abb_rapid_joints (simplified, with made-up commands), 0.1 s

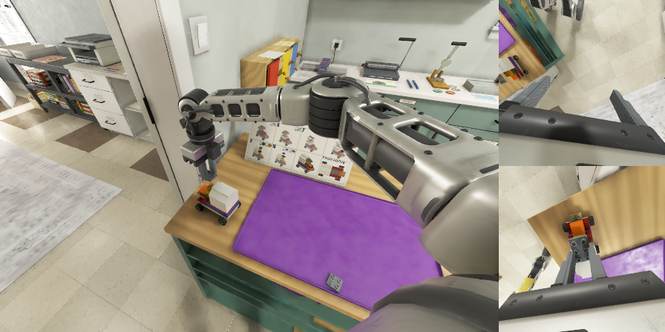R joints 87 17 -98 65 -89 81 15, 544 -92 158, 0 0 -100, 54 -84 0, 24. L joints 133 63 -103 109 -63 108 -132, 359 291 422, 0 0 -100, 0 100 0, 110. Torso joints 459. Base. Head -24 42. Camera 116 -34 559, 68 -30 -67, -41 -91 0
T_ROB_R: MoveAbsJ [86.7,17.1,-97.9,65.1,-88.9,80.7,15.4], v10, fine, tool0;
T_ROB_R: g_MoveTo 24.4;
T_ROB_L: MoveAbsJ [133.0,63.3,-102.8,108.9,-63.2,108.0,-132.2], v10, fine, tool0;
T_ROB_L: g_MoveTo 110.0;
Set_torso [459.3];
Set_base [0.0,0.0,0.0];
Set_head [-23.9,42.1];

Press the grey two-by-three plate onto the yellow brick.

T_ROB_R: MoveAbsJ [84.4,15.4,-98.5,62.3,-90.0,78.5,13.8], v150, fine, tool0;
T_ROB_R: g_MoveTo 0.2;
Set_base [0.1,0.0,0.0];
